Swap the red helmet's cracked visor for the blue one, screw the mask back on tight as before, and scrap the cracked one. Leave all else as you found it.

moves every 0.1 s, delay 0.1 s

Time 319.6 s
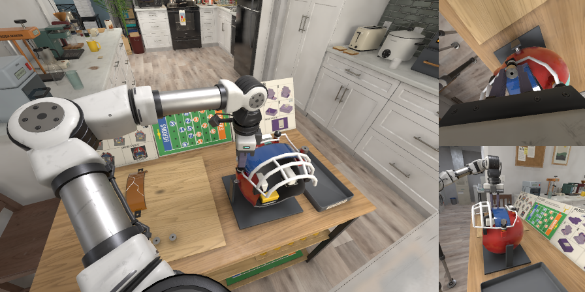C543 R516611342500600500503500600024e434549303 E475543

hold
R499501500500524500500
R499501500500548500500
R499501500500560501500e497522507
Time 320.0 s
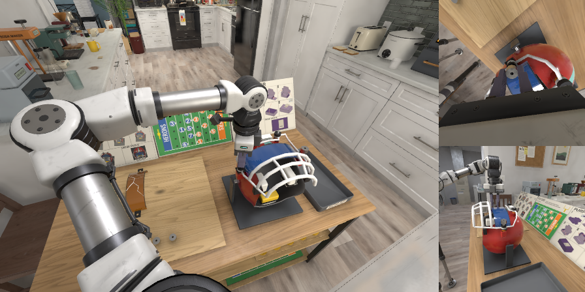C543 R516611342500600500524500597024e434550303 E475543

R499501500500561501500
R499501500500562500500
R499501499500562500500
R499501499500561501500
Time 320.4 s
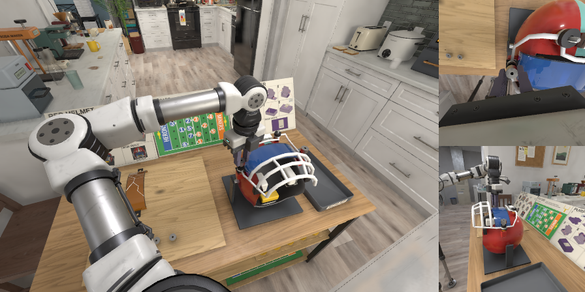C543 R516611342501600500590499544024e433558306 E475543

R499501499500561501500e501519506
R499501499499562501500
R499501499499562501500
R498501499500561501500e500501500
